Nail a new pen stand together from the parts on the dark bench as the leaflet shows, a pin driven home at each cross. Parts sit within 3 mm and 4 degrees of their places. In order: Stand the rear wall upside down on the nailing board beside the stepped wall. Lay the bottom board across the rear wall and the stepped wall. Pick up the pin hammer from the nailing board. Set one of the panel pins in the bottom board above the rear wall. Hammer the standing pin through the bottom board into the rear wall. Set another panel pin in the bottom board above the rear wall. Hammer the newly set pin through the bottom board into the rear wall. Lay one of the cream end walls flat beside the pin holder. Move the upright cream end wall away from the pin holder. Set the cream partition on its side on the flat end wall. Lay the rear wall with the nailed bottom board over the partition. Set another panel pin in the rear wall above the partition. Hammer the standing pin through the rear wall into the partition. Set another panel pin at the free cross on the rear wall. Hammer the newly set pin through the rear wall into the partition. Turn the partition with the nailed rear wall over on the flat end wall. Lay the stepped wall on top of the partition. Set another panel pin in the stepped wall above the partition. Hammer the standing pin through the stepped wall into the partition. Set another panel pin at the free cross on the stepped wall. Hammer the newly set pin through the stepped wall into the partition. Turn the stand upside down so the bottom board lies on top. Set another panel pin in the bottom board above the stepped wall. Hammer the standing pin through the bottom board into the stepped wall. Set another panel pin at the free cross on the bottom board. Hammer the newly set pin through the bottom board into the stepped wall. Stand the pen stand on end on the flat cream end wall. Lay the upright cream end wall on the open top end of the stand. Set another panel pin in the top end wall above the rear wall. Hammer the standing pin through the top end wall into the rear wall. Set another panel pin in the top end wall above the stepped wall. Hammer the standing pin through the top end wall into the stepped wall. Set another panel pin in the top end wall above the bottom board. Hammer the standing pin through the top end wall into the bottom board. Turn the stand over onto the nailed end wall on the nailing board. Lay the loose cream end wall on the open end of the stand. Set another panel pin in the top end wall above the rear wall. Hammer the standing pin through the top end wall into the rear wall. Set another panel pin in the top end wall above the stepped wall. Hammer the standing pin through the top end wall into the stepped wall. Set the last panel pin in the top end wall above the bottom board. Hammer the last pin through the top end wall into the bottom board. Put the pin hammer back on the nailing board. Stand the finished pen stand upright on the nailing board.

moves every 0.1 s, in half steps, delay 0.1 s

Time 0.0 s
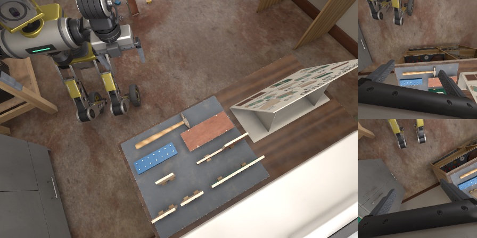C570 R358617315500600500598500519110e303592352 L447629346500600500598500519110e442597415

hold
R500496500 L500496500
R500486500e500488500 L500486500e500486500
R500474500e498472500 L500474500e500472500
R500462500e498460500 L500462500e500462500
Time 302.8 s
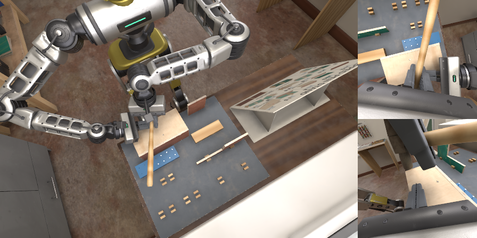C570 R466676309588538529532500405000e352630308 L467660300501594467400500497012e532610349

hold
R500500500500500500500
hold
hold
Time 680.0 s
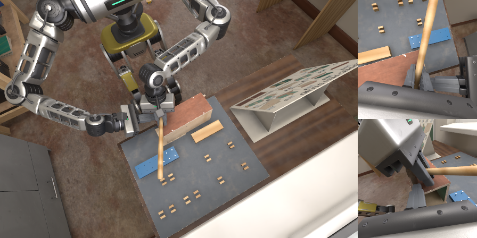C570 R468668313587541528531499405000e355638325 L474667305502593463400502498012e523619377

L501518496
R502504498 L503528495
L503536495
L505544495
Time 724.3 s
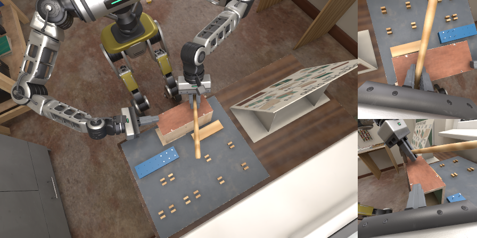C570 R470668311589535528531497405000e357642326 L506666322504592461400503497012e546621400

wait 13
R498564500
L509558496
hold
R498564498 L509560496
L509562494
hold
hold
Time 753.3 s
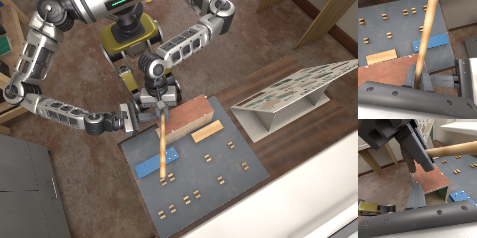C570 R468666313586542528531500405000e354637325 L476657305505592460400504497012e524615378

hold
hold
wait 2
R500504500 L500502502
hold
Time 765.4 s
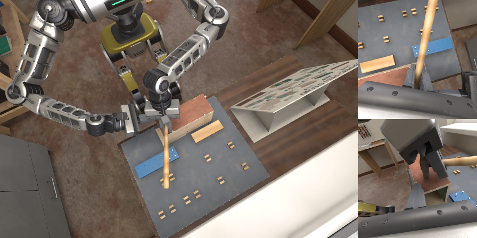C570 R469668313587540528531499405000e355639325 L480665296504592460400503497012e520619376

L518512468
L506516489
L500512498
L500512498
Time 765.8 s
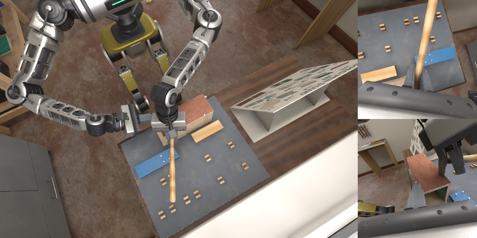C570 R469668313587540528531499405000e355639325 L485667288504592460400503497012e516619373

hold
hold
hold
L504502501
L509494504
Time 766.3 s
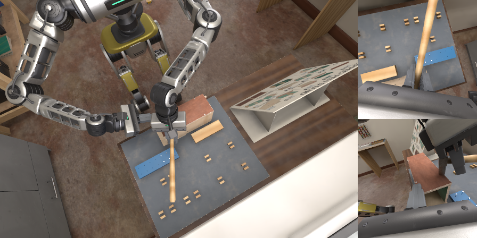C570 R469668313587540528531499405000e355639325 L485667288504592460400503497012e515619373

L516498507
L516504509
L509512506
L504512501
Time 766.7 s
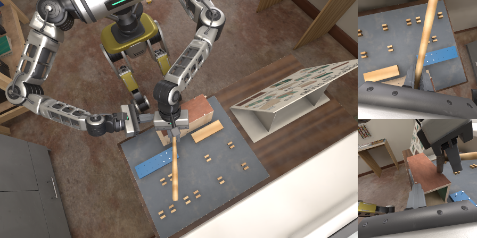C570 R469668313587540528531499405000e355639325 L487667289504591460400503497012e519619375

L502514500
hold
hold
hold
hold
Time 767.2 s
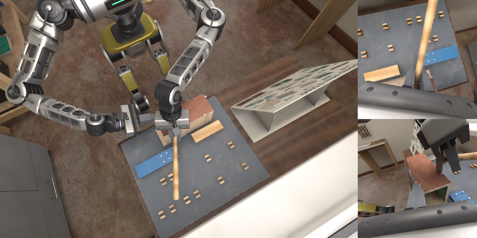C570 R469668313587540528531499405000e355639325 L487667289504592460400503497012e519619375

L507498503
L518486509
L549486523
L575494538
L595502548
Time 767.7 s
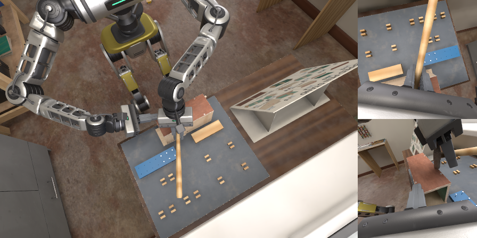C570 R469668313587540528531499405000e355639325 L492665292505591460400504497012e523619378

L596504550
L582504543
L561504530
L534510516
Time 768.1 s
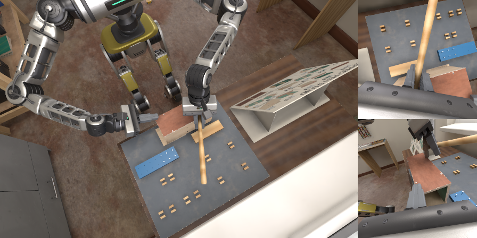C570 R469668313587540528531499405000e355639325 L511666302504591459400503497012e538620390

L511518504
hold
L500514500
hold
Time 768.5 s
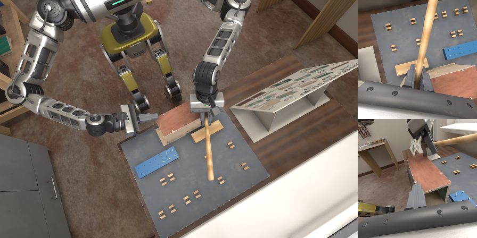C570 R469668313587540528531499405000e355639325 L515667304504592460400504497012e541620393

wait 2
L495504497
L491496494
L484498491
L484504491
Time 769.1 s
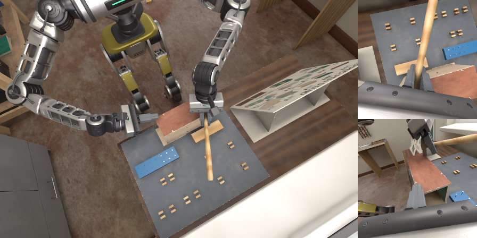C570 R469668313587540528531499405000e355639325 L515667304504592460400503497012e540620392

L489512494
L495514497
hold
hold
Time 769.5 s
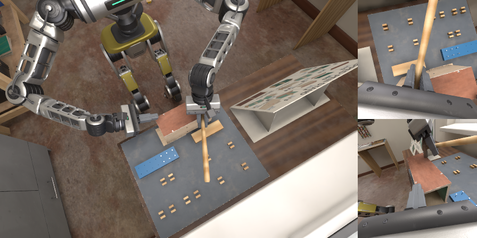C570 R469668313587540528531499405000e355639325 L512667303505592460400504497012e539620391

L500512498
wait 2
R500504498 L502500500
R504494491 L506492501
R516490468 L515490505
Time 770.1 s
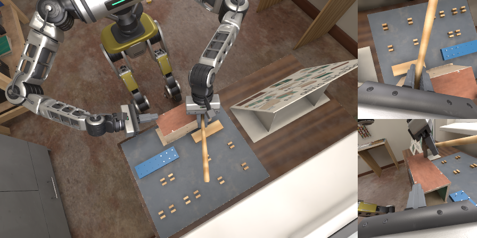C570 R469668313587541529531500405000e355638325 L512667303504592460400504497012e539620391

R528490447 L518490511
R532496436 L514496507
R532498438
R524506456
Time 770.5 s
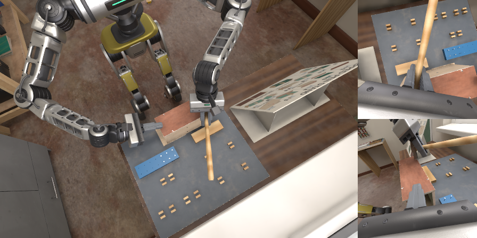C570 R475666302586541529532500405000e363639322 L516666304504592460400503497012e541620393

R513512475
R506516489
R501516496
R500514500 L500504500
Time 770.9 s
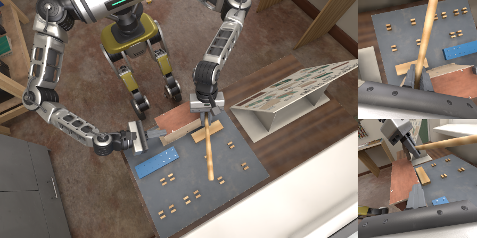C570 R478668297587541529532500405000e370640320 L515666304504592460400503497012e541620393

R498514500 L500510500
L500514498
L500512498
hold
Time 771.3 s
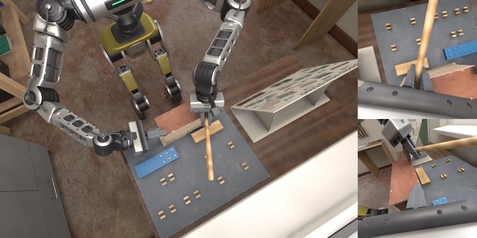C570 R478668297587540529532499405000e370641320 L516667304505592460400504497012e541620393

hold
L500510500
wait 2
R498522500 L500518498
R498528500 L502524498
R498536500 L502530498
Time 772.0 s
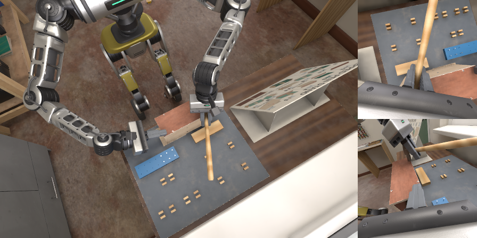C570 R478668297587540528531499405000e370641320 L516667304505592460400504497012e540620392

R498542498 L502538498
R496550501 L502544498
R496556501 L504550497
R496558501 L504552497
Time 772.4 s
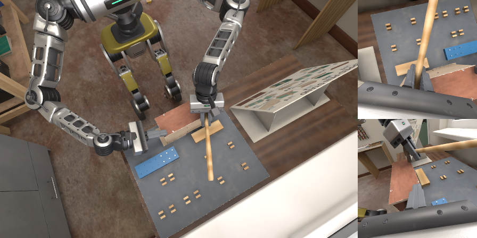C570 R478668297588538528531498405000e370642321 L516667304505592460400504497012e540621392

hold
hold
hold
hold
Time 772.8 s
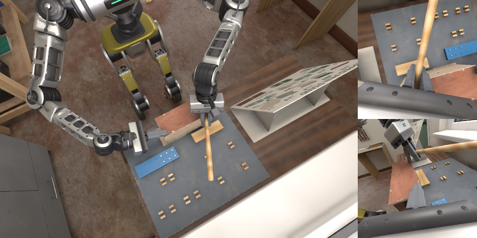C570 R478668296589536528531497405000e371643321 L516667304505592460400504497012e540621392

hold
L504552497
R496560501
L504554497
hold
R494562501 L504556497
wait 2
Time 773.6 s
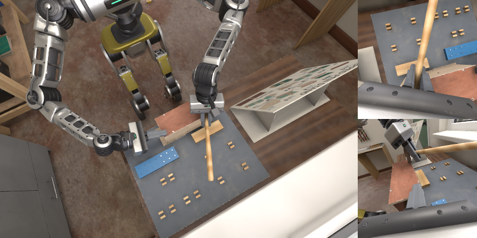C570 R478668296589536528531497405000e371643321 L516667304505592460400504497012e540621392

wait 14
R496562503
hold
hold
hold
hold
hold
hold
hold
hold
hold
hold
R494564501 L504556497
R494566501
L504558497
R496568503
R496570503
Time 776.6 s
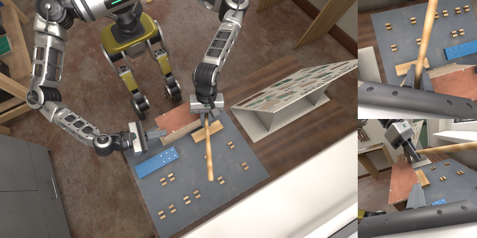C570 R478668296589535528531497405000e371643321 L516667304505592460400504497012e540621392

hold
R494572501
L504560497
hold
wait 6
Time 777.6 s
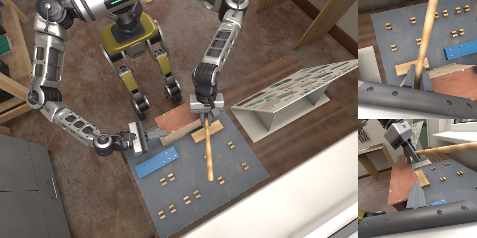C570 R478668296590535528531497405000e371643321 L516667304505592461400504497012e540621392

hold
hold
R495572503
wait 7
R495562503 L504546497
R496552501 L502534498
R498542500 L502522498
R498534502 L502512498
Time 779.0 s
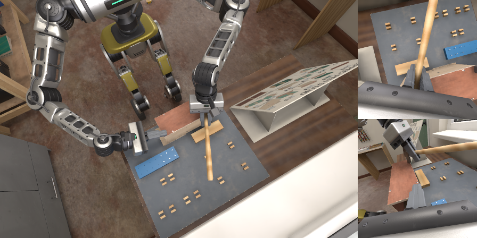C570 R478668296589536528531498405000e371643321 L515667304505592461400504497012e540621392

L502510498
R496532501
hold
hold
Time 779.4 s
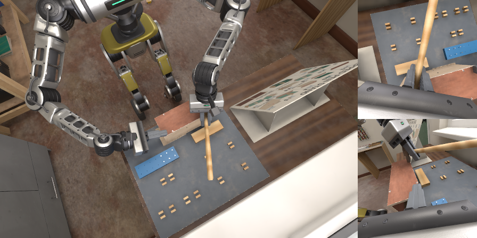C570 R478668296588538528531499405000e371642321 L515667304504592460400504497012e540621392

hold
L497502495
L491494494
L484496491
L484504491
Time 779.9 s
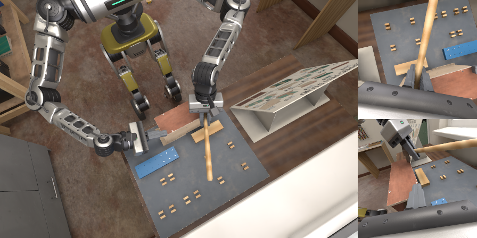C570 R478668296588539528531499405000e371642321 L514667304504592460400503497012e540620392

L491514494
L497516496
L500512498
hold
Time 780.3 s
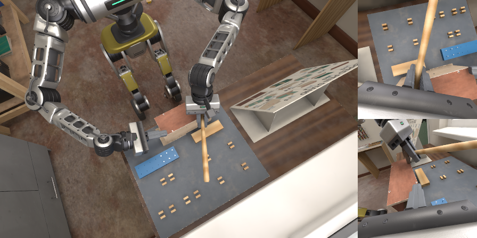C570 R478668296588539528531499405000e371642321 L512667303505591460400504497012e539621391

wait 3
R491512498 L500486498
R482492493 L500460498
R460476482e474472495 L502422498
R439464482498500502540 L501400506
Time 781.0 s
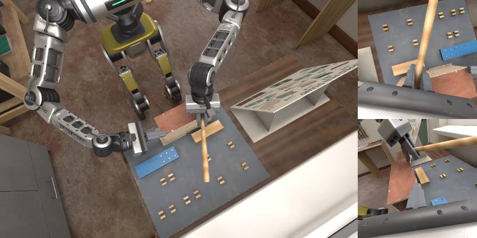C570 R476667295587541529531500405000e369640320 L512664303504592460400503497012e539619390

R430468518500500500540 L508400527500498500500
R433474564500500500540 L519414551500494500500
R441478593500500500540 L528436578500492500500
R448480604 L532454596502490500500
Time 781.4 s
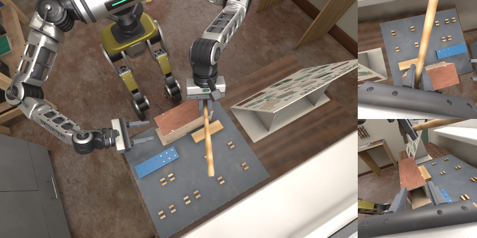C570 R463660299587541528531500405052e355635324 L514644308505591460400503495012e542610394

R450482606 L535468603502488500500
R453482601 L535470603500488500500
R463486581 L535468603500488500500e538488586
R475492556 L535470603502488502500e532488589
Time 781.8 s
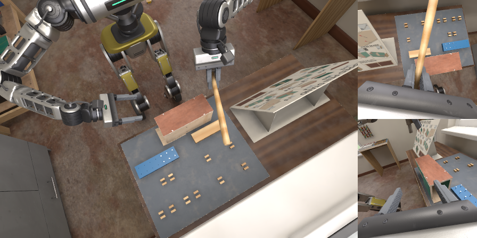C570 R452656321587541528531499405080e338628333 L521635329509591460401504487012e552607410

R486498529 L535470601502488502500e524486587
L532472596502490500500
L526478576502492500500
L519486551
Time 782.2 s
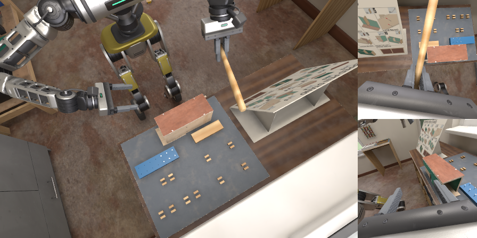C570 R448655329587541528531499405080e333625337 L528628350512591461402504479012e557605429

L509494527
L502498510500498500500
R500500500
hold
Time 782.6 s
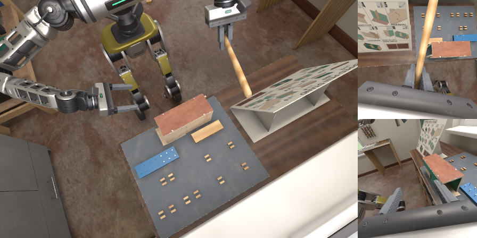C570 R448655329587541528531500405080e333625337 L530626358512592462403504477012e558605435

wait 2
R500500500
hold
R500498500
L500498500
R500500500
hold
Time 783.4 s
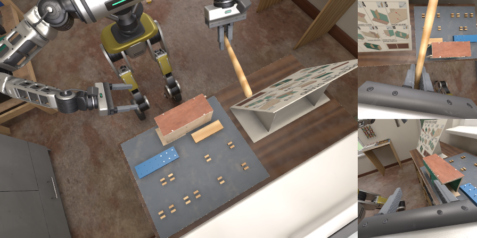C570 R449654329587541528531500405080e333625337 L530626357513592462403504476012e558605435

hold
R506502501504502499500 L500500500
R516504501510508498500
R527504501517516494500
R535504501525522493500
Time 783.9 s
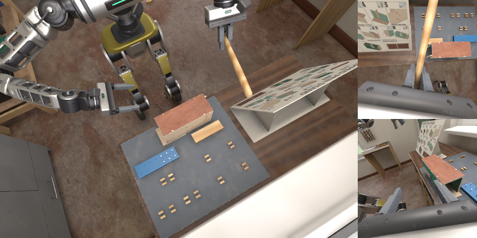C570 R451655329588539527528504404080e334626336 L530627357513592462403504476012e558605435

R543506501531526492500
R547506503538530488500
R549506502544534485500
R549506502550538484500
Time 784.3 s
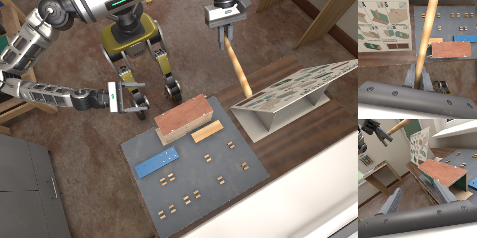C570 R460656329595526516509527404080e337631334 L530627357513592462403504476012e558605435

R545506501555540481500
R539506502559540480500
R533506501563540479500e528544498
R527506501563540477500e530540498
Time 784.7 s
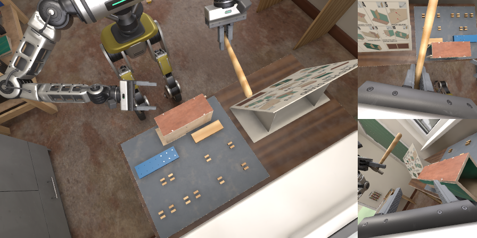C570 R470658329599510496490564424080e343639333 L530627357513592462403504476012e558605435

R516506501560538476500e529540502
R508510500558536476500e526542507
R502512500554534477500e524540509
R496510503549530478500e522536510
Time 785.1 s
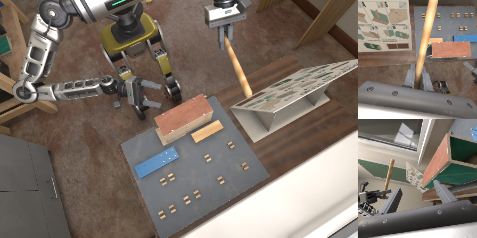C570 R473660330596501471488592463080e349648333 L530627357513592462403504476012e558605435

R493510504543526479500e520530508
R492510502535522483500e516524507
R494508501526516487500e514518507
R495506503516510491500e509514506
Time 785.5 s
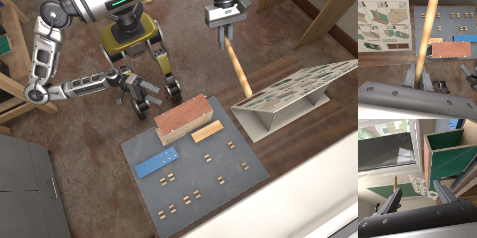C570 R471661330589499454498600494080e353654335 L530627357513592462403504476012e558605435

R496504501509506496500
hold
hold
hold
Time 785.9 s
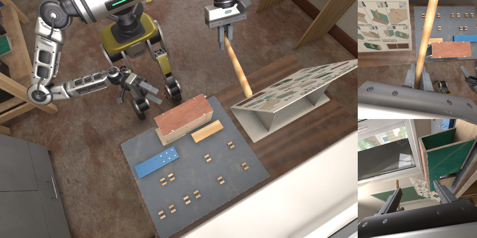C570 R471662330587499450501600500080e355656336 L530627357513592462403504476012e558605435

R515514501498500500491
R533530500
R549548500
R555556501
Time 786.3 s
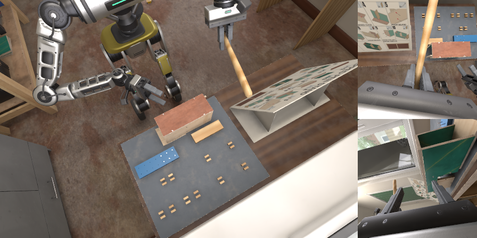C570 R475666330587499450501600499071e358659336 L530627357513592462403504476012e558605435

R547548503
R533534501
R516518501
hold
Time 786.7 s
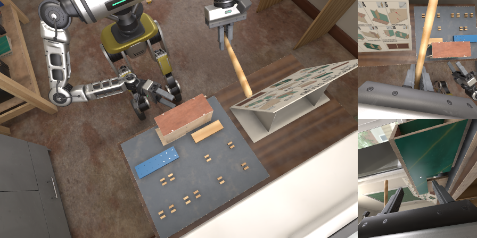C570 R484675331587499450501600499071e367666339 L530627357513592462403504476012e558605435

hold
hold
R514500491498500500500
R531500480e531500490
R540500476498500498500e538500488
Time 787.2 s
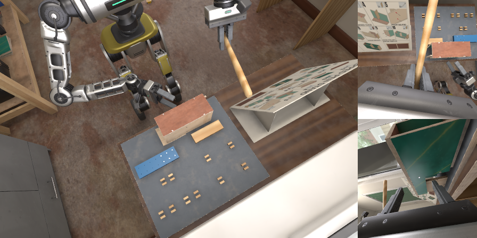C570 R486676330587499450500600498071e369666339 L530627357513592462403504476012e558605435

R540500478e537500492
R534500479e533500493
R527500482
R516500491
